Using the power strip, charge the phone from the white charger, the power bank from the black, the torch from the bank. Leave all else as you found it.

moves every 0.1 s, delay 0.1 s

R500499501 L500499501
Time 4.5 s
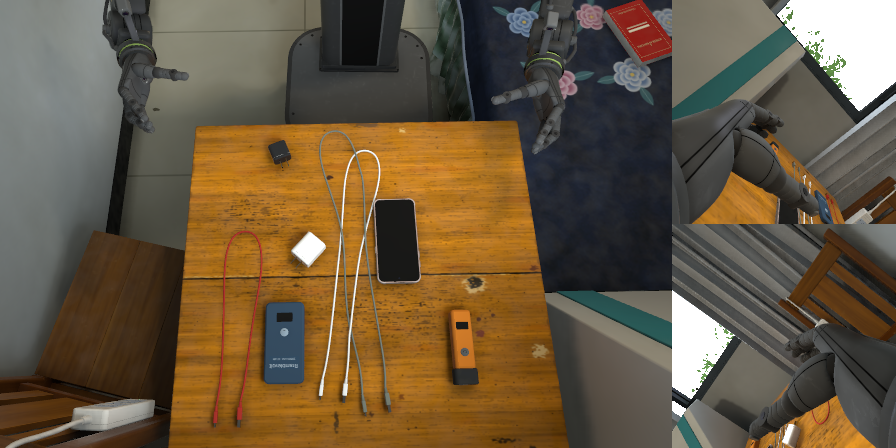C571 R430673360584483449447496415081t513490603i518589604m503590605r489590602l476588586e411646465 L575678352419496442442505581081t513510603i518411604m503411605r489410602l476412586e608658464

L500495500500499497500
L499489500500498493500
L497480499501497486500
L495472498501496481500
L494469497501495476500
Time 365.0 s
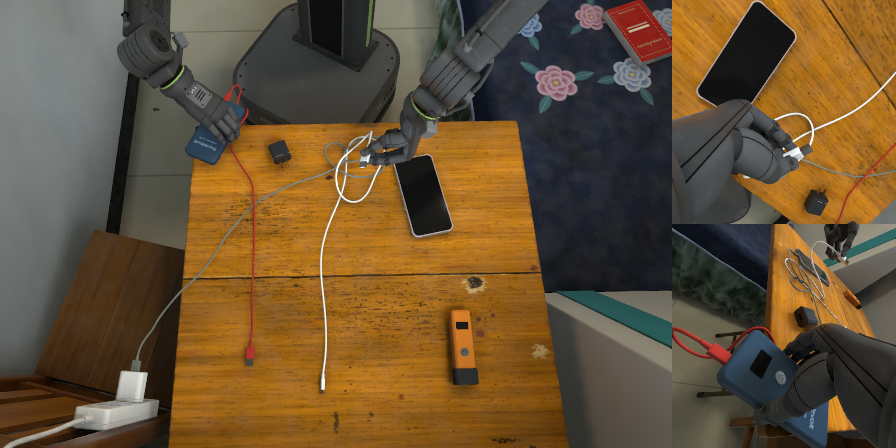C571 R441720375499600495590499457063t514500605i517576606m503575605r489576602l477570592e411682458 L515699346411543489455412516001t512470604i518456605m503456604r492463547l482465543e587625406

hold
hold
R500499501500500500500
Lt503473487
Rr500494500
Le499497497
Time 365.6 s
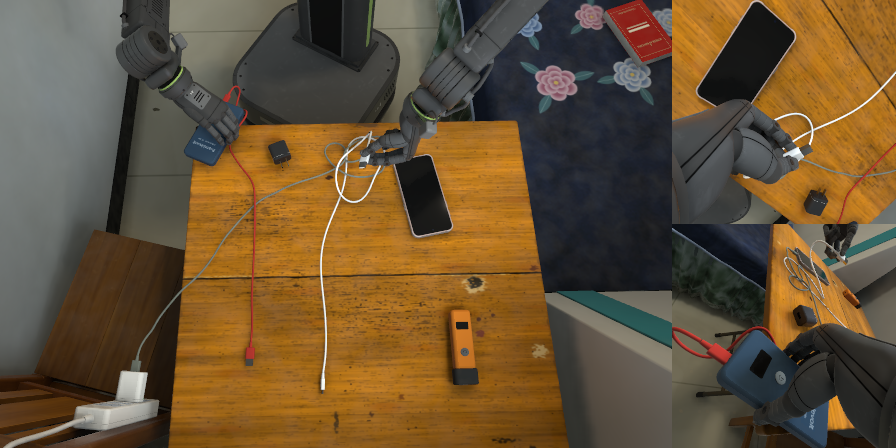C571 R441720375499600495590499457063t514500605i517576606m502575605r489576602l477570592e411682458 L514699346411543489455412516001t512470604i518456605m503456604r492463547l482465543e587625406

hold
Le499497497
Re501500499 Le497493495
hold
hold
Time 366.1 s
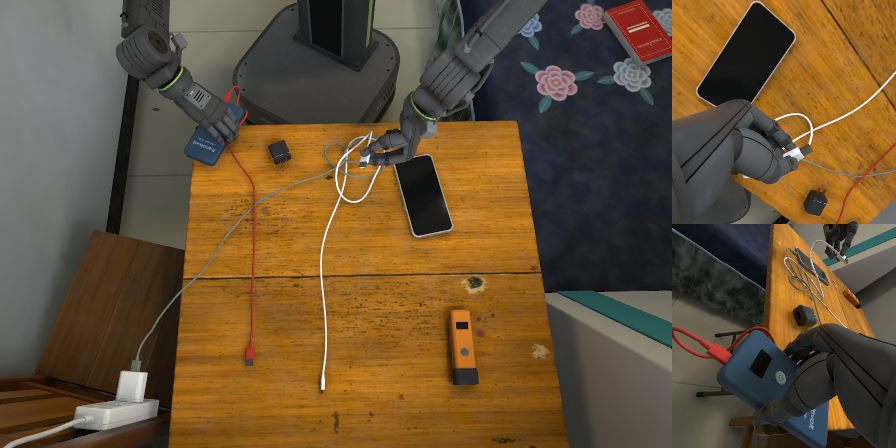C571 R441720375499600495590499457063t514500605i517576606m502575605r489576602l477570592e411681458 L515699346410543489455412516001t511470604i518456605m503456604r492463547l482465543e587624406

Re501501499 Le497493495
hold
hold
Re501500498 Le497493495
Lt502473486i497517490
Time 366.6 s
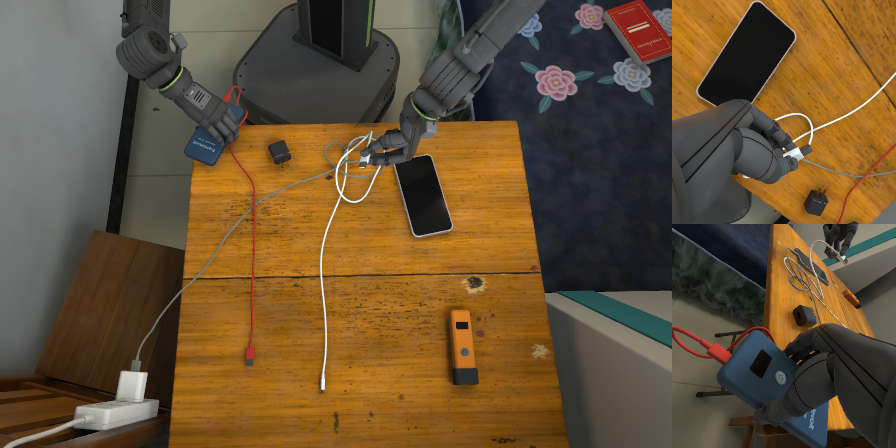C571 R441720375499600495590499457063t514500605i517576606m502575605r489576602l477570592e411682458 L515699346411543489455412516001t511470604i518456605m503456604r492463547l482465543e586621404

Re501500500 Le496491494
hold
Re502500499 Le495490493
Lt505471486i496513493e494489493
Re498499499 Le491484490
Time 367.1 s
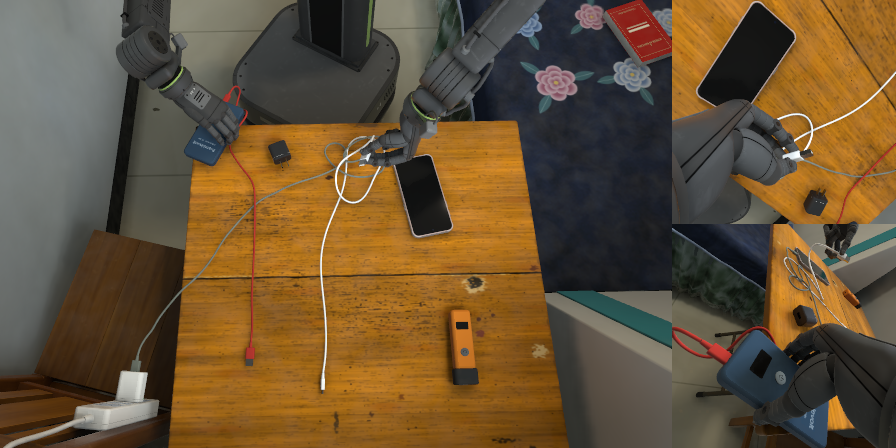C571 R441720375499600495590499457063t514500605i517576606m502575605r489576602l477570592e412682458 L515699346411543489455412516001t509471604i520459603m503456604r492463547l482465543e585618403

Le489481488
Le485476485
Le483476484
Le481476484
L499500503t506471485i496514492m501513492e482479486
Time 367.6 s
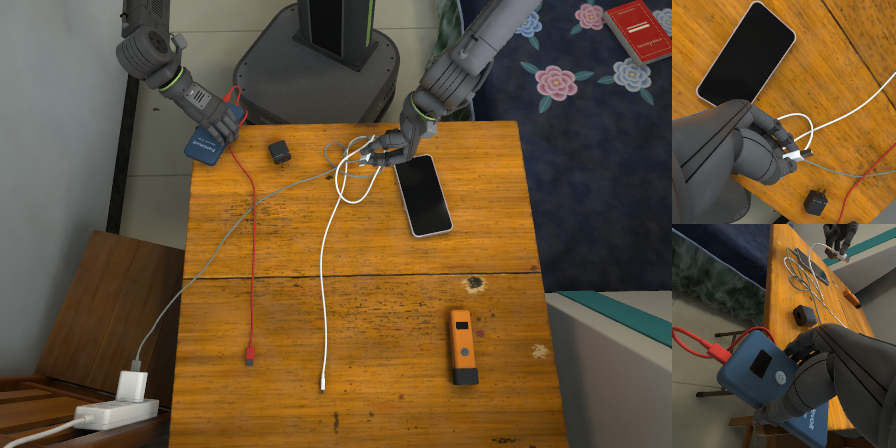C571 R441720375499600495590499457063t514500605i516576606m502575605r489576602l477570592e411682458 L515699346411543489455412516001t509471604i520459604m503456604r492463547l482465543e580609398

R500497501 L496501511501500502500e491490493
R500496501e495496498 L492502522503500505500e501499501
R501495501500499500500e492494497 L488504536506501509500t506471486m499512493e510508509
R501496500500498500500e491493495 L484505548507501512500e516514514
R501497499500497500500e492493494 L480507557509501514500m498512494
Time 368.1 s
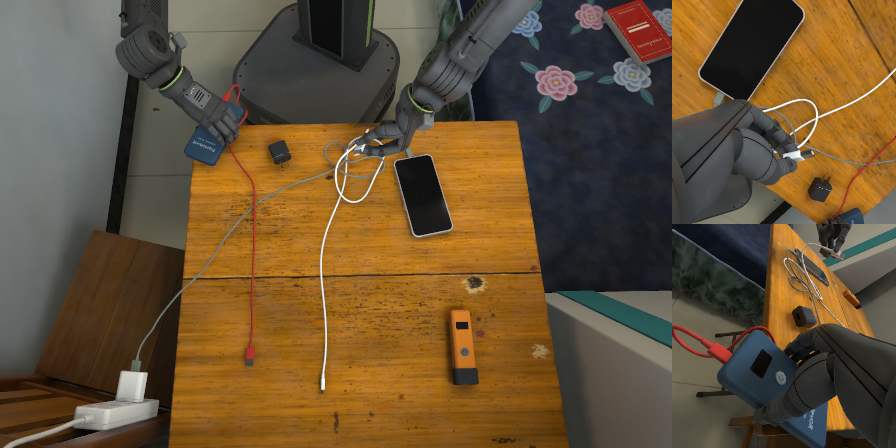C571 R441720375499600495590499457063t514500605i516576606m502575605r489576602l477570592e410681458 L512700354408538491461409513001t510470604i519459604m507455604r492463547l482465543e577605396

R501498499500496500500e493492493 L478508562510501515500t508468483i497515492m496514493
R501499499500495500500e494492493 L476508565510501516500t510465479i496517490m496516490
R502498499499495500500e495492493 L474509566510501516500t511462475i496518488m496520487
R502499499499495500500 L469510564509501515500i496519488m497521486
R502498498499495500500e496491492 L465512558508502512500t512463476
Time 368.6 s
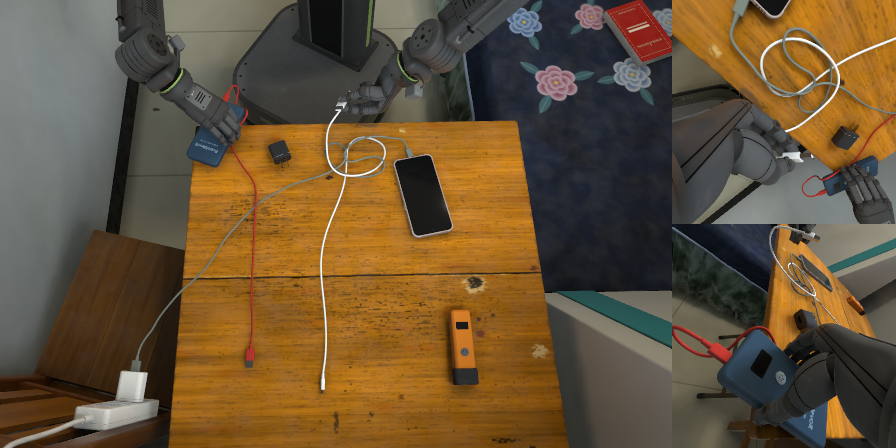C571 R442719374499600495593499462063t514500605i516576606m502575605r489576602l477570592e407679455 L503703378402519495481402501000t508469603i519459603m505454605r492463547l482465543e584614403

R501498499500496500500 L469511543506502508500
R500498499 L475508528
R501498500500498500500e499497496 L478504519503502503500e500525502
Re499496497 L482504512501501501500t512468482i497516491m498518489e500523504
L485503508500499500500t511473486i497513493m498516490e509533521
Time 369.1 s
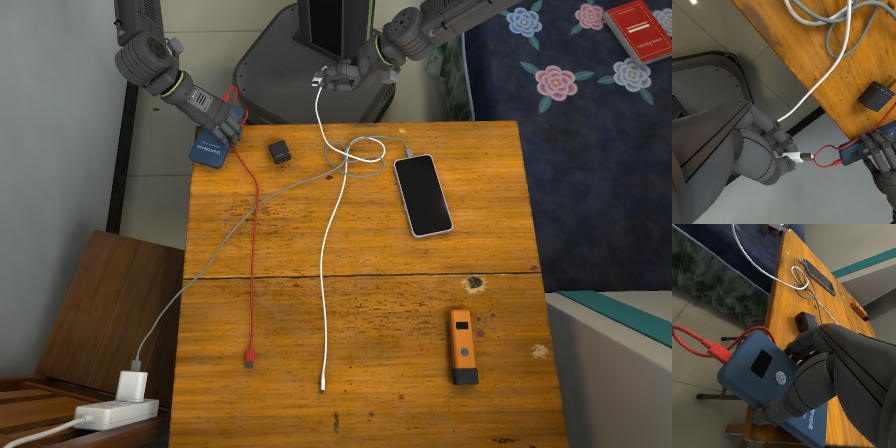C571 R442719373499600495594499467063t514500605i516576606m502575605r489576602l477570592e406677453 L492707393400508498492401494000t509469603i519459604m506454605r492463547l482465543e585626403

R500499501500499500500 L488505505t511473486
R500499501 L489506505m498515491
R500499501500498500500 L491506503
R501499500e499495496 L480508508i496516491m498514492
R501499499499497500500e497493495 L463513515
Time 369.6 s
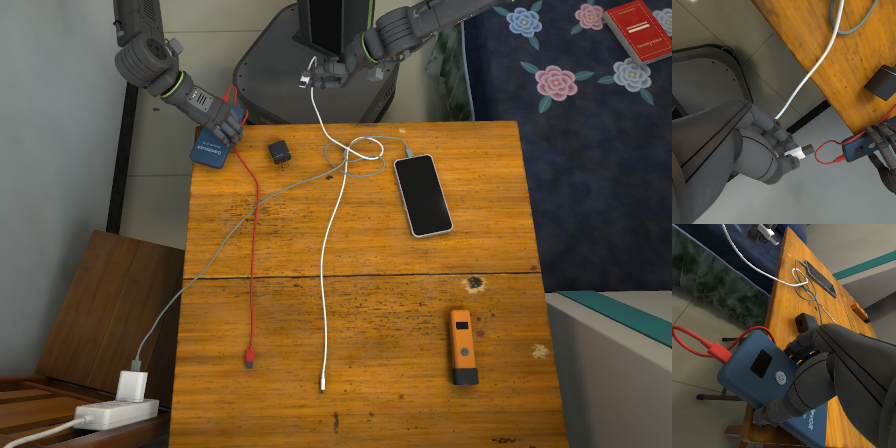C571 R442719373499600495595499468063t514500605i516576606m502575605r489576602l477570592e406676453 L486709395400509498491401494001t514470603i520456605m506456604r492463547l482465543e588640412

R501499499499497500500e496492494 L448517518
R501498499500496500500e497492494 L439520517t505471484i496519489e456590538
R501499500500497500500e497493494 L438521509t505467481i496521488m499514491
R501500499500497500500e497493494 L442520499t505464477i495523486m499515490e445564516
R501502500e497494496 L451517493t505463475i495524485m499516489e450547508
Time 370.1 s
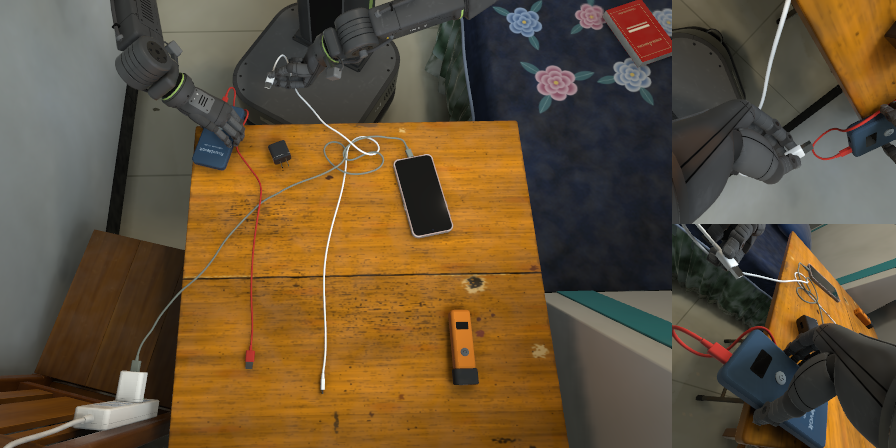C571 R443719372499600495596499472063t514500605i516576606m502575605r489576602l477570592e405673450 L468716400400509497491401494001t515470604i519455605m505457604r492463547l482465543e577671427

R500503501e497495497 L461514491t505463476
Re497496498 L474509493
Lt505461474i495523488m499519488
hold
L498500500t503466481i496520491m499515491
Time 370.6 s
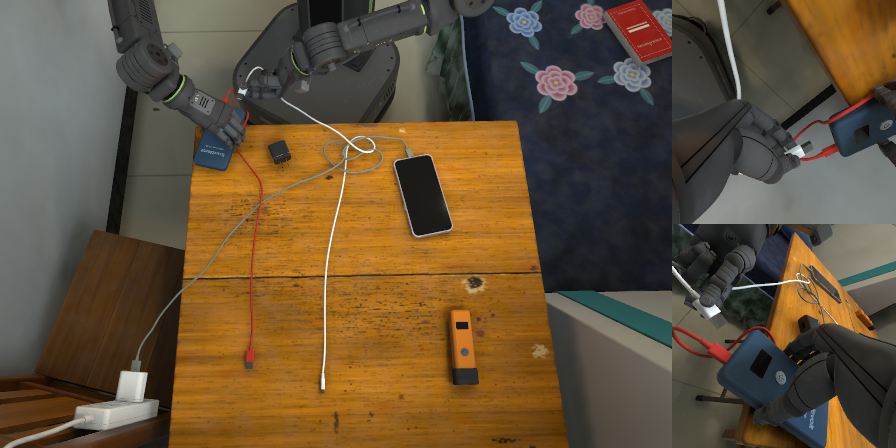C571 R443720372499600494597499474063t514500605i516576606m502575605r489576602l477570592e403671449 L453721398400509497491401494000t515469603i519455605m505457604r492463547l482465543e562684429

Lt502469485i496518492m499514492
R500500501500500500500 Lt502469484i496519491
Lm499515491
hold
L501500500
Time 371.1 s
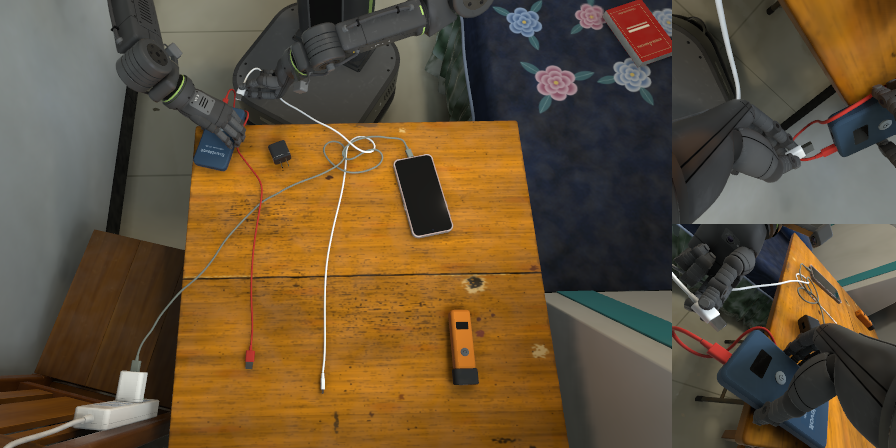C571 R443720372500600494596499474063t514500605i516576606m502575605r489576602l477570592e403671450 L453721397400509497491401494001t514470604i520455606m505457605r492463547l482465543e562685429

hold
hold
hold
L500500501499500500500
L499500498497499500500
L499500496495497500500
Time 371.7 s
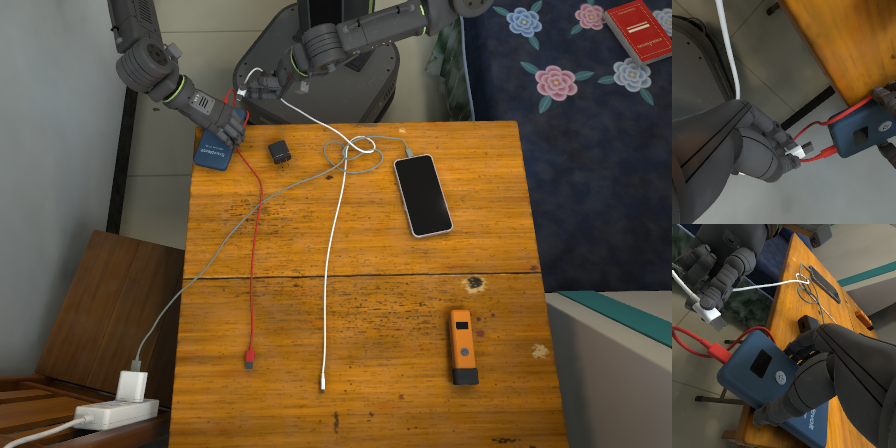C571 R443720372500600494596499474063t514500605i516576606m502575605r489576602l477570592e403671450 L453722397400509497491401494001t514470604i519455606m505457605r492463547l482465543e562685429

L498500493493495501500
L498500492492494501500e493509517
L498501492492495501500e491510519
L498501493493496501500e491509519
L499500495495497500500
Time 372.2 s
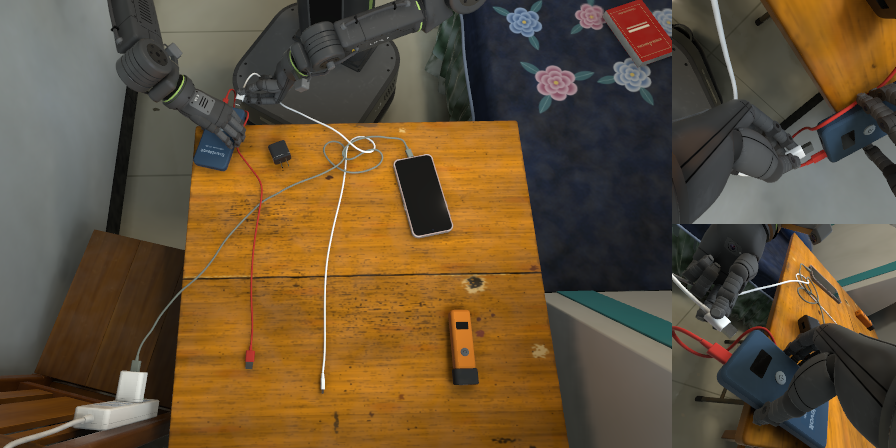C571 R443720372500600494596499474063t514500605i516576606m502575605r489576602l477570592e403671450 L452722394401507490492400503001t514470604i519455606m505457605r492463547l482465543e560687433

hold
hold
hold
hold
L499499500
L499499499
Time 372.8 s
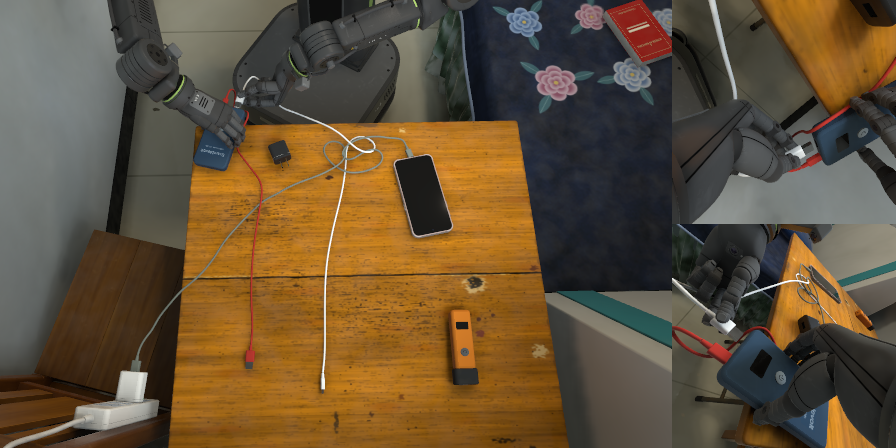C571 R443720372500600494596499474063t514500605i516576606m502575605r489576602l477570592e403671450 L452722393401507488492401506001t514470604i519455606m505457605r492463547l482465543e558688437

L499499498
L499499497
L499499497
L498500496
L498500496
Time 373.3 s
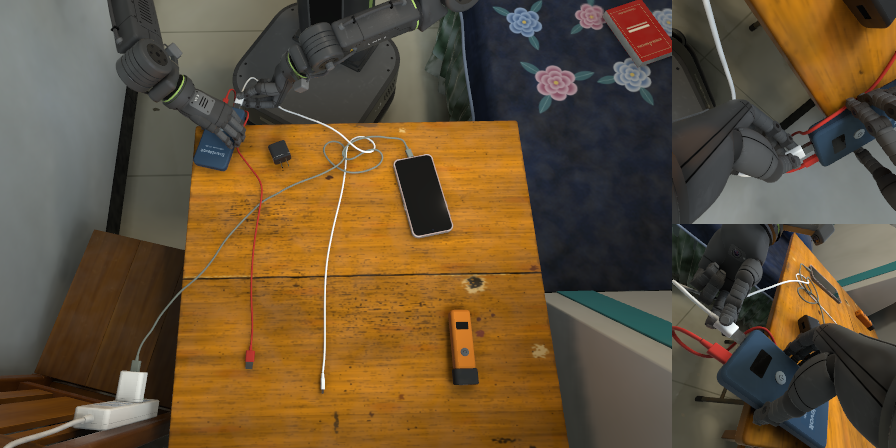C571 R443720372500600494596499474063t514500605i516576606m502575605r489576602l477570592e403671450 L452722392401507488492401506001t514470604i519455606m505457605r492463547l482465543e558689436

L499500496
L499499497
L499499497t504466481i495520490m499516490
Lt505463478i494522489m499518488
Lt505460474i493524487m498520486
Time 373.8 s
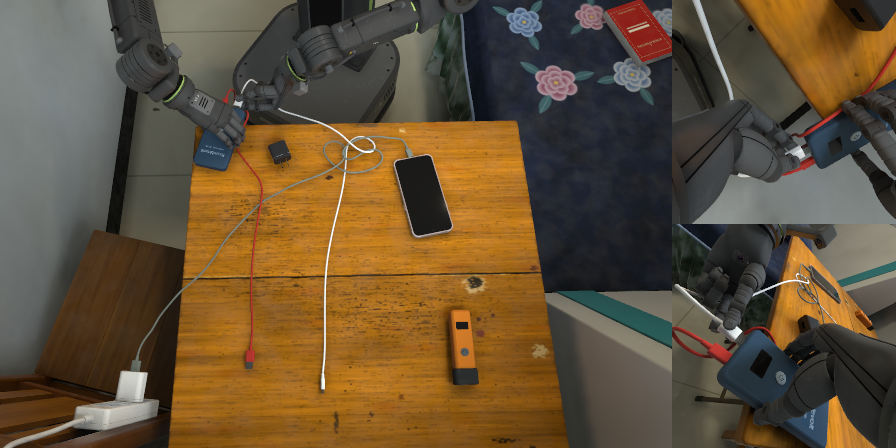C571 R443720372500600494596499474063t513500605i516576606m502575605r489576602l477570592e403671449 L452722390401507488492400506001t514470604i519455606m505457605r492463547l482465543e557689435

Lt506458472i492525486m498521485
hold
hold
hold
R500500502 L499499499
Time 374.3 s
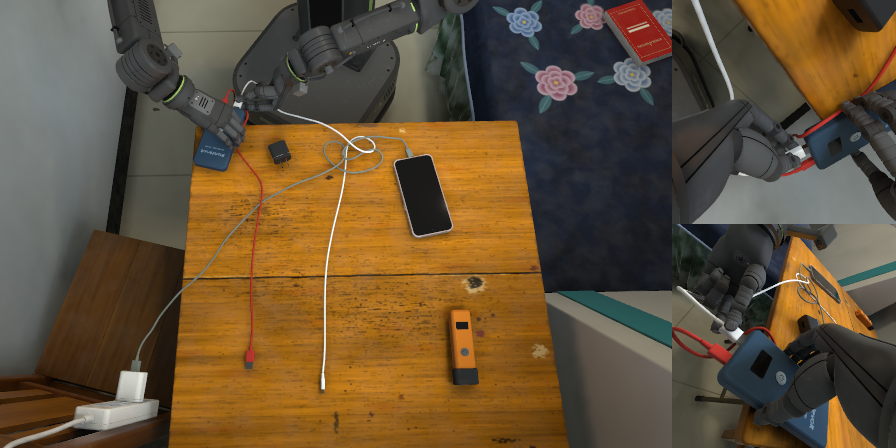C571 R443720372500600494596499474063t513500605i516576606m502575605r489576602l477570592e403671449 L451722390401507488492400506000t515469604i521456606m505457605r492463547l482465543e557689435

R500500503500501500500e496498500 L499498498500499500500
R501501504500502500500e494498501 L498498497501499500500t505459473m498520486
R501501504e492497502 L498498496502498500500
R501501505500502500500 L498498496
L498498496
hold
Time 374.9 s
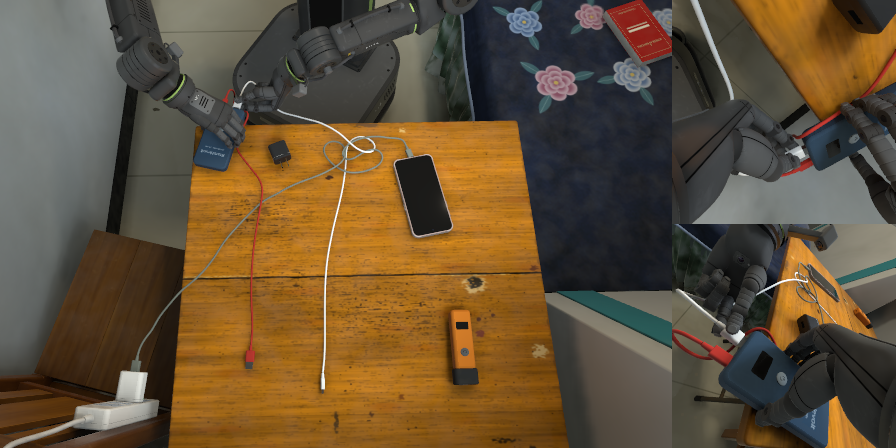C571 R443720372500600494596498472063t511500605i516576606m502575605r489576602l477570592e401670450 L451722390401508487492400504000t514469604i521456606m505457605r492463547l482465543e556689434

R501501504
hold
R501501504501500501500 Lt506460474i492524487
hold
hold
hold
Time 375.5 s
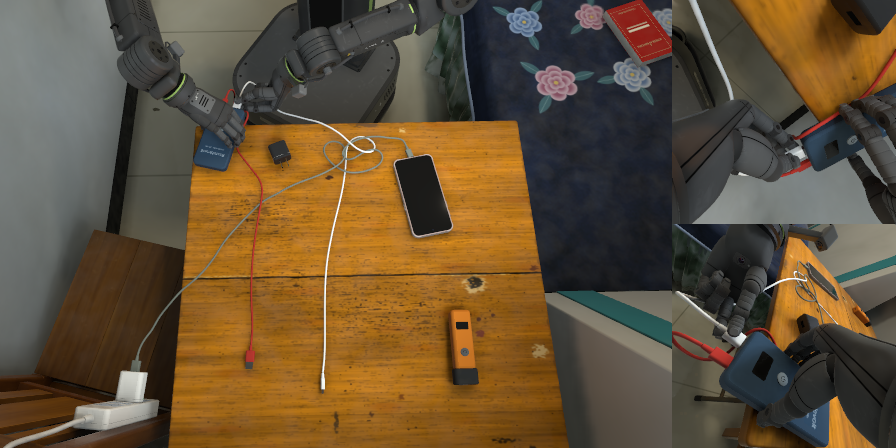C571 R443720373500600494595499470063t510500605i515576606m502575605r489577602l477570592e401670450 L451722389401508487492400503000t514469604i521456606m505457605r492463547l482465543e556689434

R501501504501500500500 L498498497500499500500
R501501504501501500500
R501501505 L498498496501499500500
R502501506500501500500 L498497496
R502501506500501500500 L498497495
L497497495500499500500
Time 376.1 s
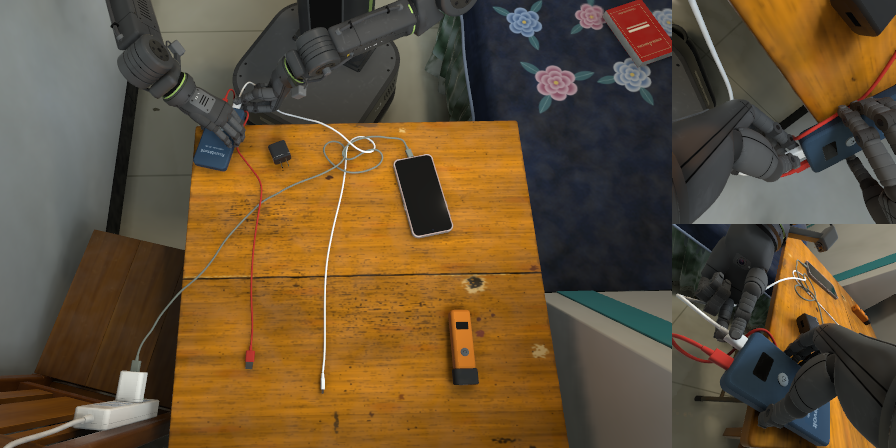C571 R443720373500600494595498469063t508500605i515576606m501576605r489577602l477570592e400671451 L451722389401508486491400502000t514469604i521456606m505457605r492463547l482465543e556689434

R502501505501501500500r501493500
Rt507545493
Rr501493500
hold
hold
L499498497
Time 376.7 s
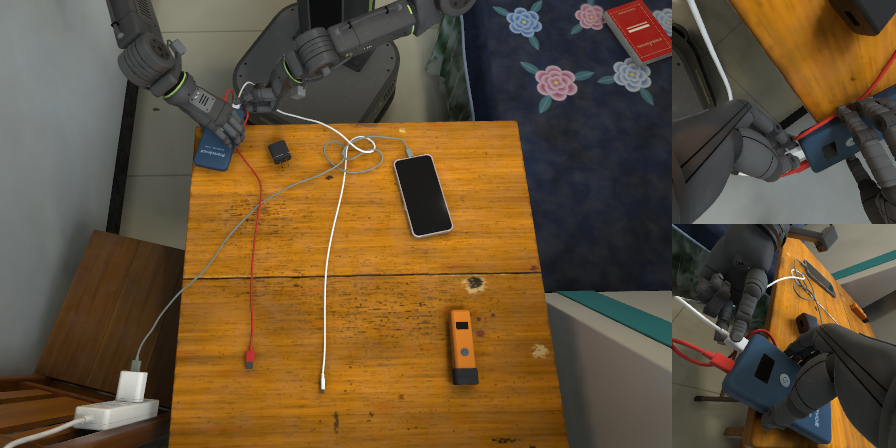C571 R443720373500600494594498467063t505501605i515576606m501576605r488578602l477570592e400671451 L450722389401509486491400501000t514469604i521456606m505457605r492463547l482465543e555690434

R501501503501498501500
R501500502501496501500 L500498498498500501500
R501500501 L500499499497501501500
R500500501500496500500 L501499500
R500500500500496500500 L501499501498501500500
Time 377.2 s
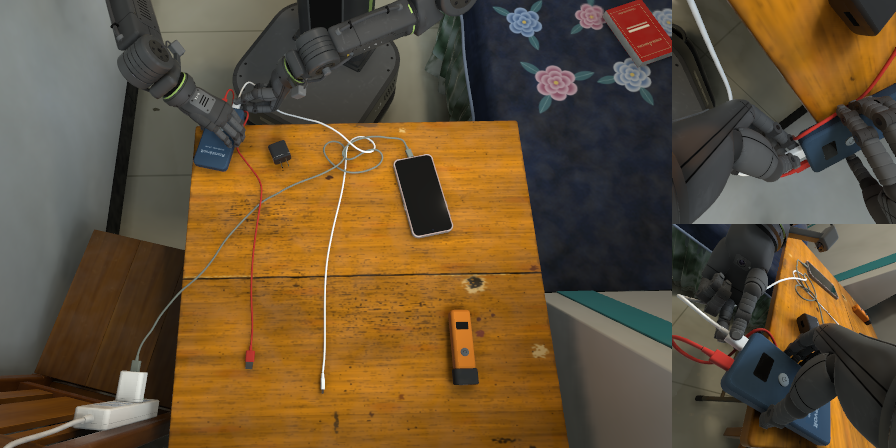C571 R443720373500600495595499469063t507500605i515576606m502576605r488577602l477570592e400671451 L451722389401508486492400503000t514469604i521456606m505457605r492463547l482465543e556690434

R500500500500496500500 L501499501498501500500
R500500500t505545493
Rr501493500
Rt504545493 L500499501
R500500501500499500500
hold
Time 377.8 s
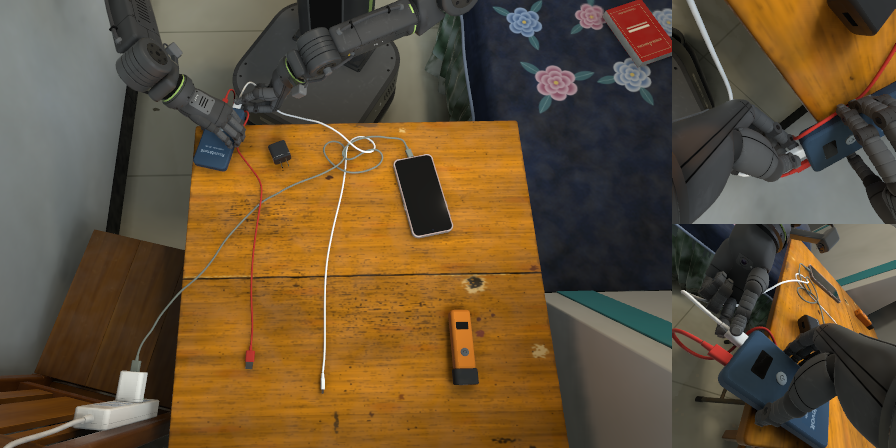C571 R443720372500600494596498473063t512500605i516576606m502575605r489576602l477570592e401670449 L451722389401508487492400505000t515469604i521456606m505458605r492463547l482465543e556689434

hold
hold
R500500501 Lt504463478i493521489m498517489r500501500l500500501
Lt501479490i497507496m500506495r500502503l501501503
Lt498499499i499495499m500492500r500502506l501502506
Lt498507500i501487500m500487500r500502507l500501503
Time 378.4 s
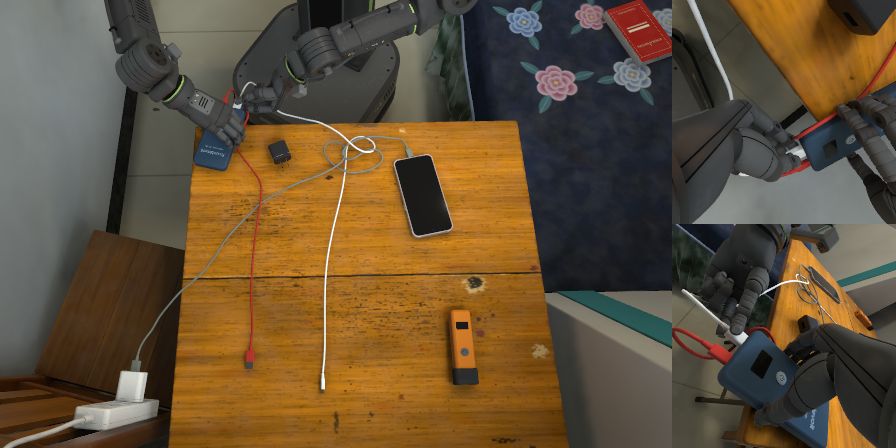C571 R443720372500600495596498474063t513500605i516576606m502575605r489576602l477570592e401670449 L451722389401507487492400505001t515469604i521455606m506457605r492465548l482465544e556689434

Lt497509501i500490499m499487501l500500502
Lt498509500l500500501
Lt499503500i499499499m500498500r500500501
Lm500501500l500500501
Ll500500501
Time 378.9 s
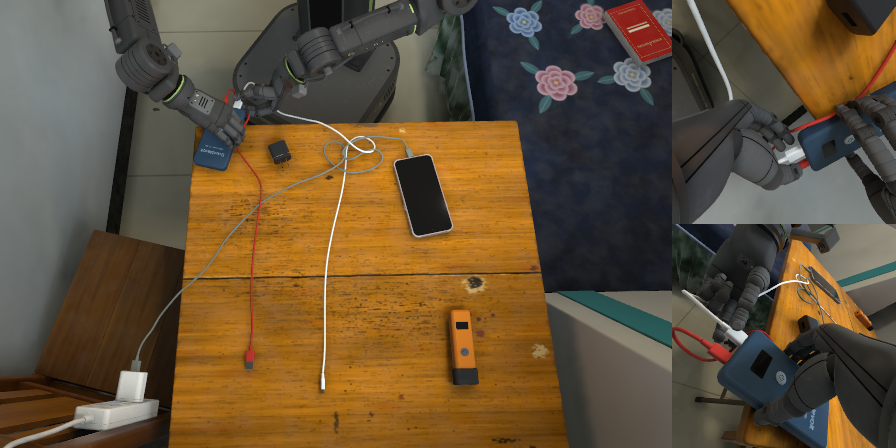C571 R443720372501600494596498474063t513500605i516576606m502575605r489576602l477570592e401670449 L451722389401507487492400505022t512478604i520444605m505443605r492467555l482467548e556689434

Lm500501500l500500501
Li500500501
Ll500500501
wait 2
R500498501 L510499504
R500496501 L521497507
R500494501 L531487510499500500500
R500493501e495494497 L536474511498501500500
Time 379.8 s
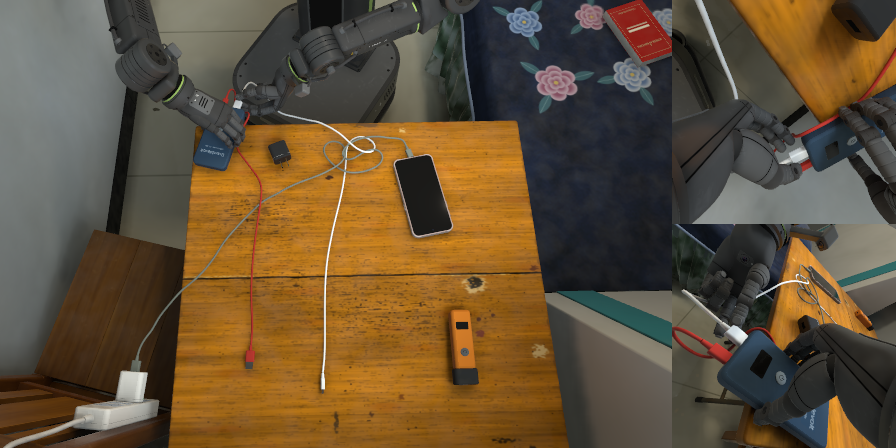C571 R443720372500600495596498474063t513500605i517576606m502575605r489576602l477570592e401670449 L454722390401507487492400505021t512477604i520444606m505444605r492467555l482467550e559688435

R500492501e494492497 L536465509492504499500
R499492501e493492497 L534462505485509497500
R499492501e495494498 L530466501478513496500
R500492501e496496498 L526471498474515495500
R500491501 L523475497472516495500
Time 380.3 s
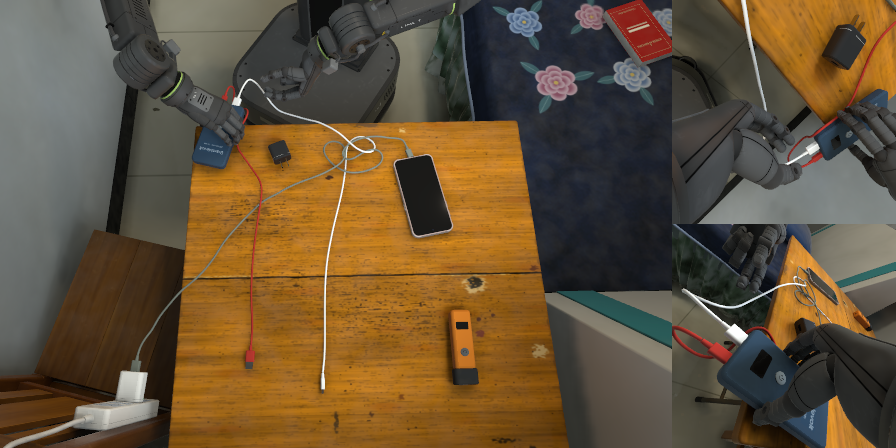C571 R443718372500600495596498474063t513500605i517576606m502575605r489576602l477570592e399667449 L467711392401508492490402515021t512477604i520444606m505444605r492467555l482467550e574676435

R500488500500501500500 L522477496471517495500e527460482
R499485500500503500500 L522478496471517495500e526457482
R499481500500504500500 L522478496471517494500e523455483
R499477500500504500500 L521479496471516494500e520456486
R498473499500505500500e489488498 L520480494471516493500e517458488
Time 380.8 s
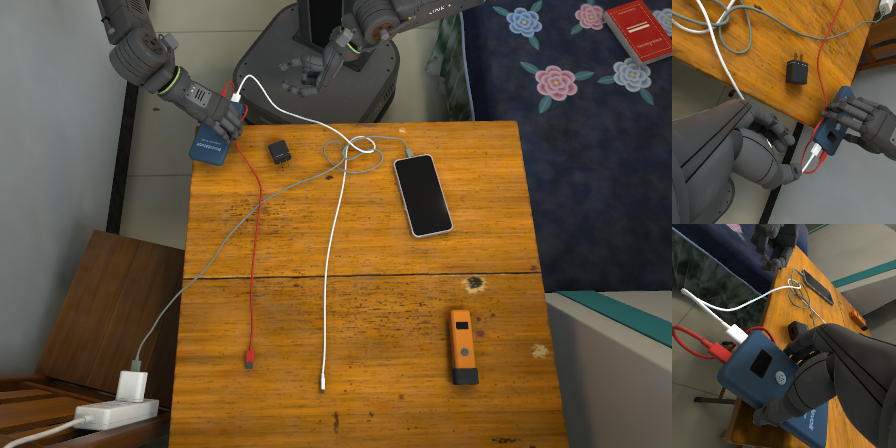C571 R443713372500600495596499471063t513500605i517576606m502575605r489576602l477570592e397666448 L477701390402517511492418557021t512477604i520444606m505444605r492467555l482467550e586660428

R498469499500505500500e486483496 L519482492471516492500
R498466498500506500500e486482496 L519484490471515491500
R498464498500507500500e487482496 L519486489471515490500
R499463499500507500500 L519486488472514490500
R499464499499506500500e489482496 L518487488472514490500e507478504
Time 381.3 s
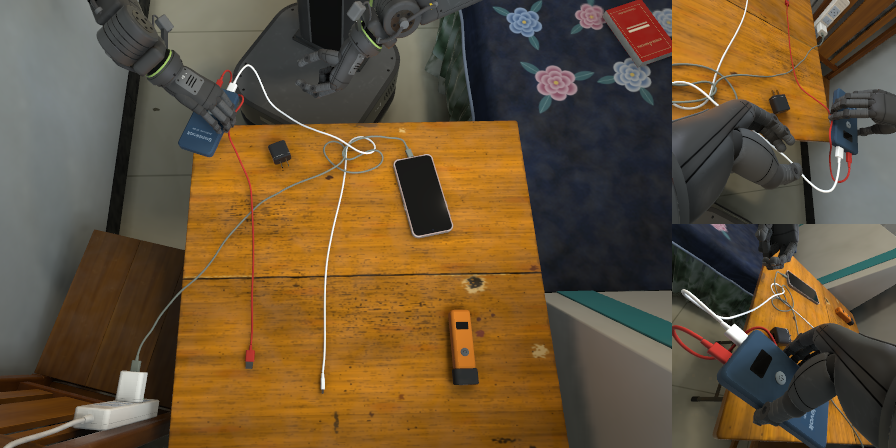C571 R442702371499600495593499464063t514500605i517576606m502575605r489576602l477570592e392660448 L486695387409535522500448585021t512477604i520444606m505444605r492467555l482467550e592644424

R499468499499506500500e488479496 L518487488472514490500e507485510
R499472499500505500500e490481496 L517488488473513491500e506494517
R499476499500504500500e493485496 L516489489476512491500e505502521
R499480500500503500500 L514491491480509493500e503505519
R499484500500503500500 L511493494484507495500e502505516
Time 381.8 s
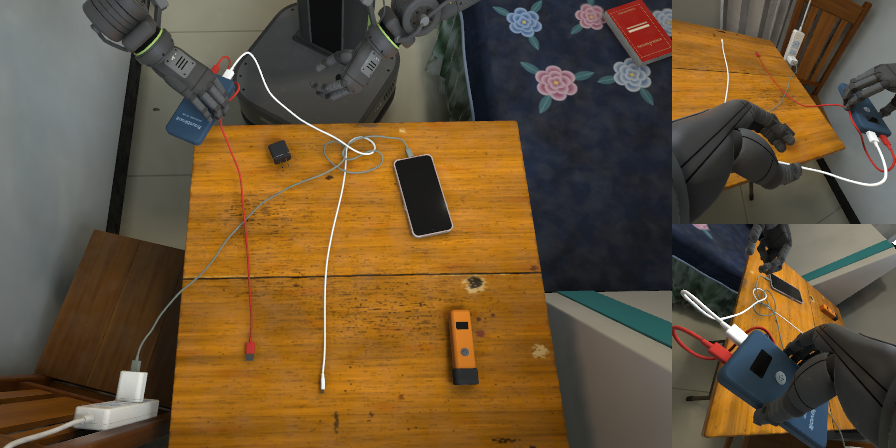C571 R442689370499600495590499457063t514500605i517576606m502575605r489576602l477570592e388653446 L493691382419555521513482597021t512477604i520444606m505444605r492467555l482467550e594638428

R499489501 L506495497490505497500e501504510
L503497499e500503505
L501498500498501499500e500501501
R500498501
hold
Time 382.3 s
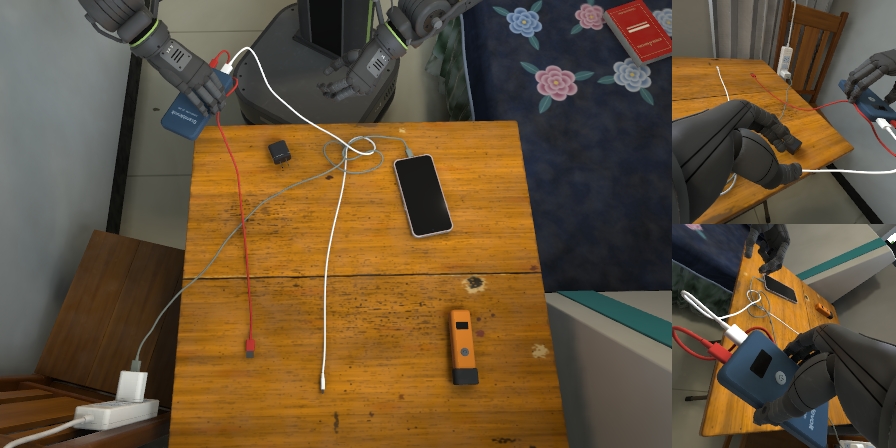C571 R442686370499600495589499455063t514500605i517576606m502575605r489575602l477570592e387651446 L496689380423561519519495598021t512477604i520444606m505444605r492467555l482467550e595640433

hold
hold
hold
R499498502 L499499502
hold
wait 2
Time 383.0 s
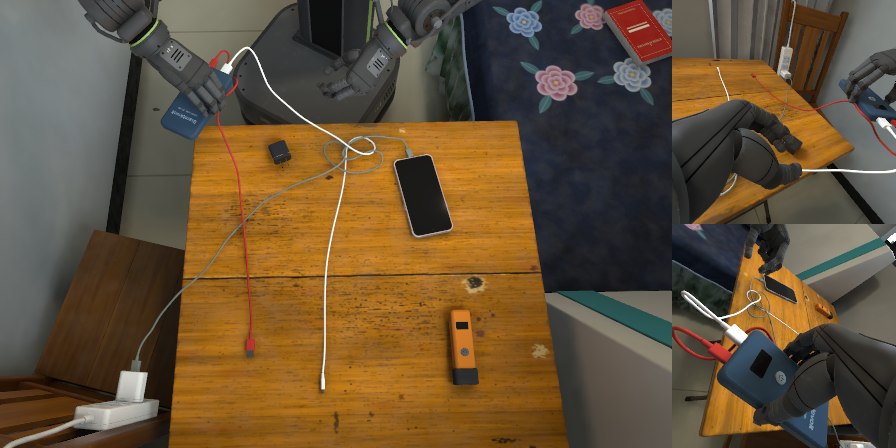C571 R442685370499600495589499454063t514500605i517576606m502575605r489575602l477570592e387651446 L496689380423562518519495598021t512477604i520444606m505444605r492467555l482467550e595640433

hold
B502499505
B505496514
B509493524
B512490534
B516488543
